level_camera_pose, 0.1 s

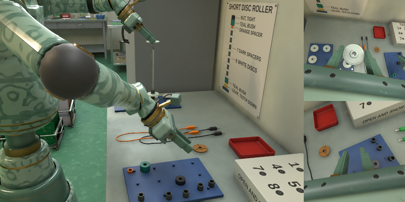R 101 400 659, 72 70 0, 1 0 -100, 28. L 1 153 1036, 72 69 -3, -3 -1 -100, 50. Base. Camera 501, 0 37 93, 100 0 0
R525600415572570500501500400028 L500538509572569497497499400050 B500500500

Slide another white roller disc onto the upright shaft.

R530604402572570494493499400028 L500538509572569497497499400047
